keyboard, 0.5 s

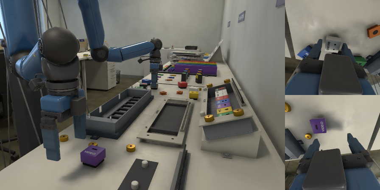R -171 250 461, 0 100 0, -28 0 -96, 94. L 75 284 1270, -1 100 0, -16 0 -99, 66. Base. Camera 1118, 0 27 96, 100 -2 0

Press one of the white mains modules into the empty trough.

L> f6 x13
